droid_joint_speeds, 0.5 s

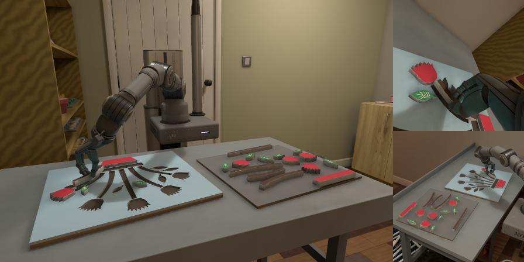R joints 23 68 -16 45 -23 74 105, 489 -366 44, 0 0 -100, -60 -80 0, 10, tips 13 28 104, 18 50 105, 3 52 105. Torso joints 522. Base. Camera 1215 -286 329, -92 31 -24, 33 94 -2

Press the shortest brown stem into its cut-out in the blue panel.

[0.04, 0.19, 0.01, -0.28, 0.03, 0.17, -0.01, 0.92, 0.000, 0.000, 0.000, 0.000, 0.000, 0.000, 0.000, 0.000, 0.000, 0.000, 0.000, 0.000, 0.000]
